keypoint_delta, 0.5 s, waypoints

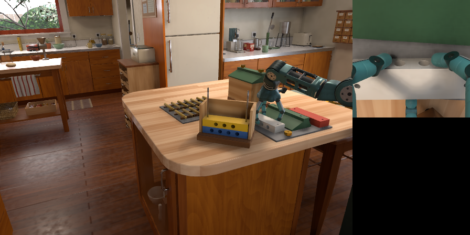R 390 435 1049, 0 100 0, -6 0 -100, 69, tips 0 -39 152, 35 20 152, -42 24 152. Base. Camera 1377, -1 37 93, 100 3 0

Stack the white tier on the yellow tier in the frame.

R500480500499500483501500518t500510498i489495498m517490497 B500500500
